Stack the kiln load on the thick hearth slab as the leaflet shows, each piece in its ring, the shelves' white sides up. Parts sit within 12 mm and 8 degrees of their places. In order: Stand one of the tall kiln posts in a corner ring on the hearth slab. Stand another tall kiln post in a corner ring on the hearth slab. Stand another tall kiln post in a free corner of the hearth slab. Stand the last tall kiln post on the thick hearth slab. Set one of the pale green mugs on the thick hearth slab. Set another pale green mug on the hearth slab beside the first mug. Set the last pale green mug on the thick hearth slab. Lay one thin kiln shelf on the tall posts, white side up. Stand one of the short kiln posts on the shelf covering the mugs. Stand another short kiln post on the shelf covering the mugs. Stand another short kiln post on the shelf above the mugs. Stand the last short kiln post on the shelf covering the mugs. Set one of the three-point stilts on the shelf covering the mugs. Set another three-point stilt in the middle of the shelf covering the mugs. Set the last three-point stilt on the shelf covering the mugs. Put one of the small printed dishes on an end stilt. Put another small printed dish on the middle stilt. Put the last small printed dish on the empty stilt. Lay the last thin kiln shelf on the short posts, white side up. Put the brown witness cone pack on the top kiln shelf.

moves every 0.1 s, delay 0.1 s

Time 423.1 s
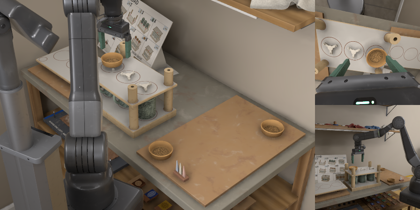C535 R457723648500600501416500554110e444633564

R527489451499498500500
R527493450499498500500
R527495449
R527497449500499500500
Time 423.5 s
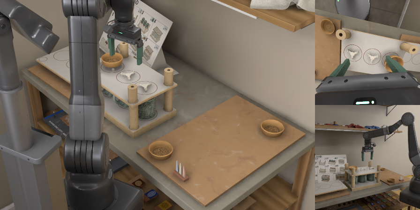C535 R469719627500600500415500552110e447626546

R527498450500498500500
R526501450
R526505450499499499500
R526510451499499499500
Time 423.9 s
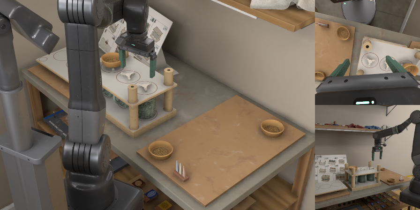C535 R480719605499600501414499551110e449621529

R526515453500498500500
R524521456500498500500
R522528458
R520536463499499499500
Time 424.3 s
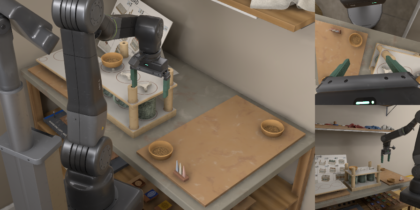C535 R491727585499600501412499548110e448620519

R517542469
R513547476499498499500
R510550481
R507552487500499500500
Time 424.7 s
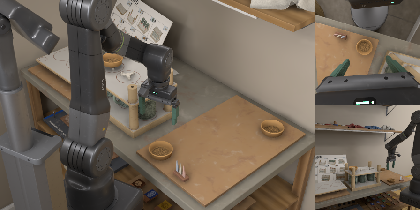C535 R497743574500600500412500547110e452621524

R505550492500499500500
R502540496
R500527498
R499513499
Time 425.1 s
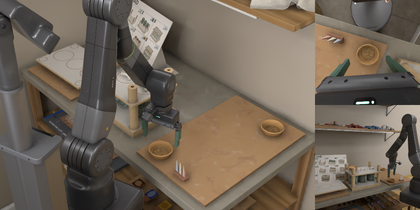C535 R500766570500600500411500545110e464626541

hold
hold
hold
R500500500
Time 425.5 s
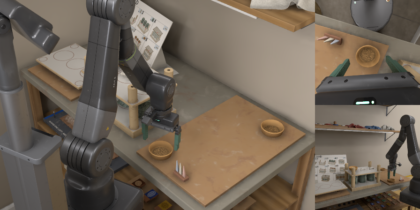C535 R500768570500600500411500546110e466627545

hold
R500504500
R499510500
R499516501
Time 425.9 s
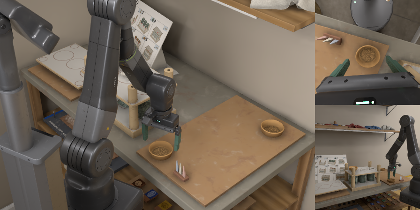C535 R500769570500600500411500546110e466627545

R499520501501499500500
R499519500
R500513499
R500507499
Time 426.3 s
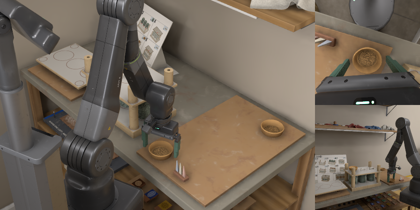C535 R499777570500600500411500545110e471631554

hold
hold
R499499499500500500460
R499499499500500500460
R500499500500500499460
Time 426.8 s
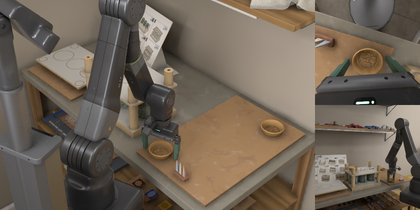C535 R500778570500600501411500545110e472633555

R500500500500500499460
R499500499500500500460
R499500499500500500490
R499498499500500500490
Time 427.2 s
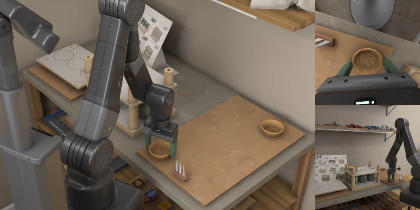C535 R500778570500600500411500545084e472632555

R499489500500500500490
R500476501
R499463502500498500500
R497453503500496500500
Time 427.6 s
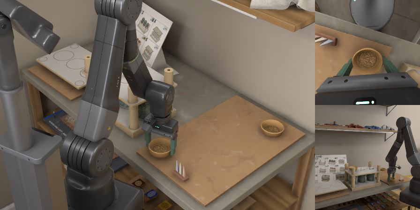C535 R499773570500600500410500545084e469630550

R496448507500495500500
R494448511500495500500
R493450516500496501500
R491452520500496501500
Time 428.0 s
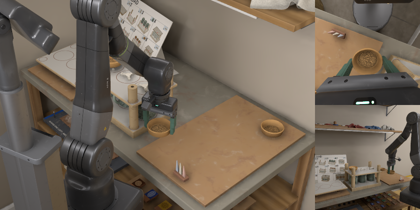C535 R498752573501600501408500538084e456622531

R489455525500495500500
R488458528500495500500
R486461532500495500500
R485464535500495500500
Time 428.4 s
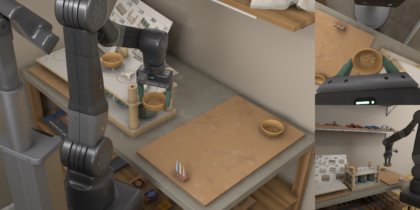C535 R493732584500600500405500532084e450621521

R483468538500495501500
R482472540500495501500
R481475543500495500500
R481478544500495500500
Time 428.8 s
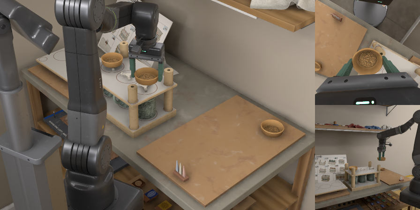C535 R486717600500600500403500525084e449621524

R480482545500495500500
R480487546501495501500
R479495546501495501500
R480505545501496500500
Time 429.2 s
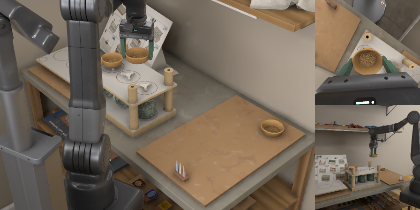C535 R477709620500600500402500517084e449623536

R482519540500496500500
R486532532500495500500
R490542521501495500500
R495544511501496500500
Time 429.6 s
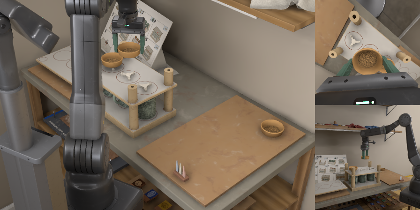C535 R469717638500600499401500510084e448628553

R498536504
R499525500501498500500
R500512498
hold
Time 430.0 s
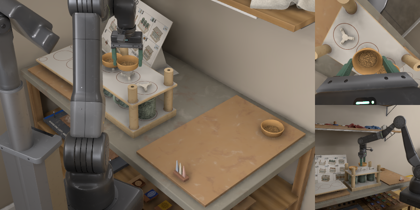C535 R468733641500600500400500506084e448632561

hold
hold
R500506500
R500512500499501501500
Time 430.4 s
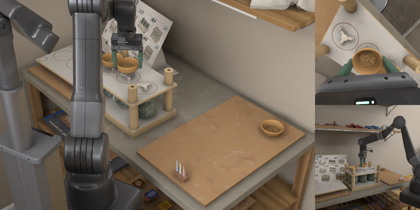C535 R468734641500600500400500506084e448632562

R500513500
R501509499500500500515
R500504498
hold
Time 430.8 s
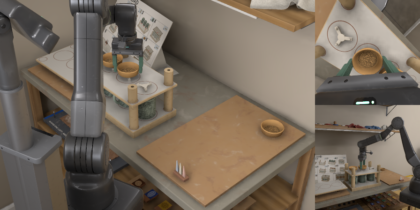C535 R468739642500600499400500506084e448634565

R500500499
hold
hold
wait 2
R500487499500500500511
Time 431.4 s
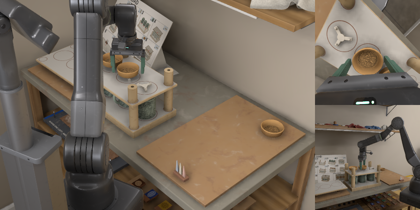C535 R468740642500600500400500506099e448634565

R501473498
R506463494500501500500
R514460490
R528468483500501500500
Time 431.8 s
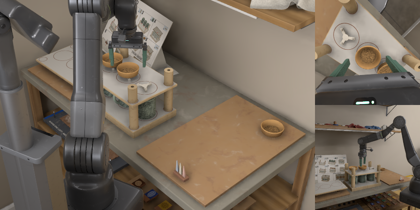C535 R469730641500600499400500507110e449631560

R539481477
R545495473500502500500
R547504472
R547510472500501500500
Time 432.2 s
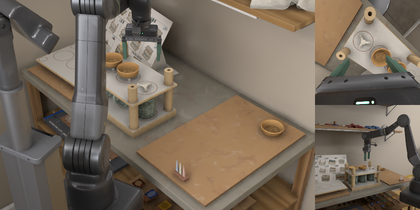C535 R484721632500600500400500509110e453628552

R546514472500501500500
R546517473500502499500
R546518474500502499500
R546518476
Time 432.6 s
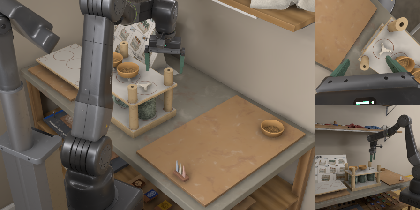C535 R505727621499600500401499511110e461628550

R547518479500501499500
R549518481500502499500
R549517483
R549518484500502500500
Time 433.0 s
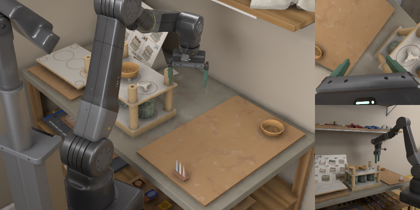C535 R526736612500600500401500513110e471631553

R550518486
R551518489500501499500
R551517491500502499500
R551517493
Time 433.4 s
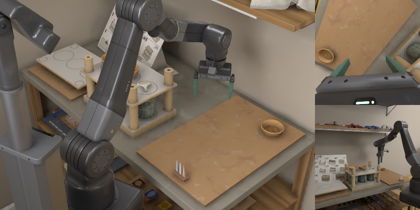C535 R548744606499600500401499515110e485638557

R551518494500501499500
R550518496500501499500
R550518497500502499500
R551518497
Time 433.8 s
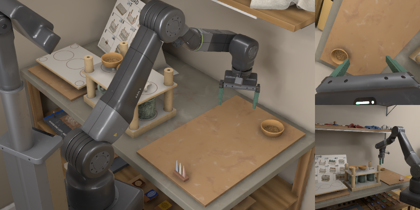C535 R571752604499600500401499517110e501649562

R550519497500502499500
R548521498
R543522498
R532520498501501500500
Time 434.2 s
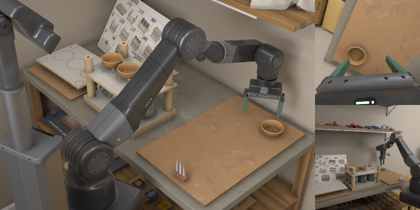C535 R593761603500600499402500520110e517666565

R519516499
R507508500
R501502500500500499500
hold
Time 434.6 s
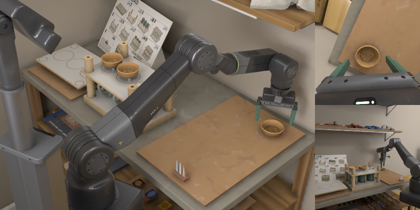C535 R603768602499600500402499520110e524677566

hold
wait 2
R497498500
R496498501
hold
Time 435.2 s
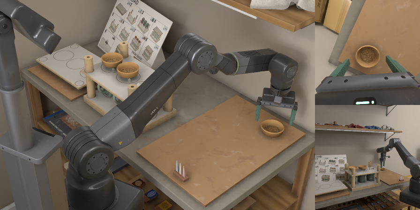C535 R603768602500600500402500520110e524677566

hold
hold
R499511500
R499523500
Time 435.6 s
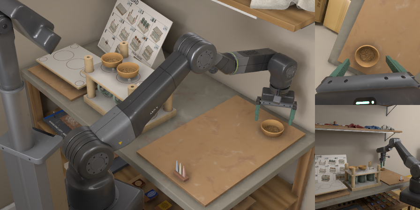C535 R603768603500600500402500520110e524676567

R499525500
R499518500
R498509500
hold
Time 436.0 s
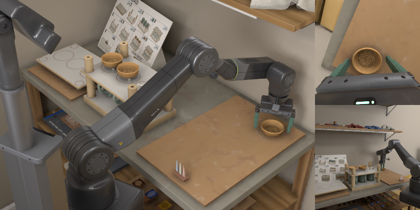C535 R603778603500600500402500520110e526681568

hold
R499498499500501500460
R499499499500501500460
R499499499500500499460
